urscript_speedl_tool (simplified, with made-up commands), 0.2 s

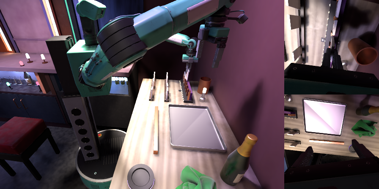R 253 185 551, 0 100 0, 17 0 -99, 110. L 357 438 1048, 0 100 1, 99 0 -14, 7. Base. Camera 614, -1 53 85, 100 1 0

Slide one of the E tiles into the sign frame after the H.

right: speedl(in_tool([0.000, 0.000, 0.000, 0.00, 0.00, 0.00]), a=5)
right: rq_move(0)
left: speedl(in_tool([0.000, 0.002, 0.045, 0.00, 0.00, 0.00]), a=5)
left: rq_move(245)
set_base([0.000, 0.000, 0.00])
